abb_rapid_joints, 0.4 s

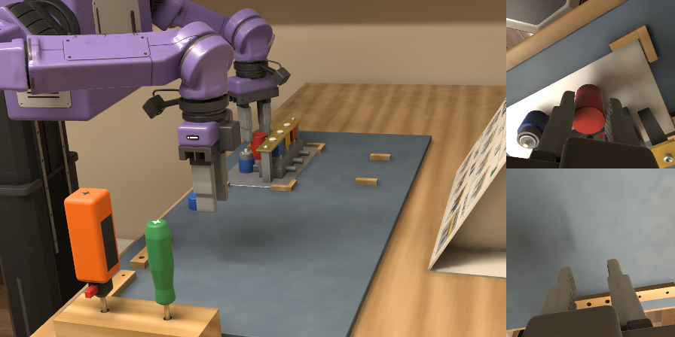R joints 130 83 48 115 -54 -104 66, 430 -391 128, 0 0 -100, -6 -100 0, 35. L joints 51 43 116 130 -65 -133 -96, 354 112 66, 0 0 -100, 68 73 0, 33. Torso joints 740. Base. Camera 807 -1419 558, -27 90 -34, 96 27 -7
T_ROB_R: MoveAbsJ [130.3,83.2,47.7,114.7,-54.1,-104.1,65.8], vmax, fine, tool0;
T_ROB_R: g_MoveTo 34.5;
T_ROB_L: MoveAbsJ [50.7,42.9,115.7,130.1,-65.0,-133.0,-96.3], vmax, fine, tool0;
T_ROB_L: g_MoveTo 32.9;
Set_torso [740.3];
Set_base [0.0,0.0,0.0];

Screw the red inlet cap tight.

T_ROB_R: MoveAbsJ [130.3,83.3,47.7,114.6,-54.2,-104.0,65.7], vmax, fine, tool0;
T_ROB_L: MoveAbsJ [49.7,42.2,116.8,129.8,-64.4,-134.6,-106.0], vmax, fine, tool0;
T_ROB_L: g_MoveTo 0.0;
Set_base [-0.1,0.1,0.0];
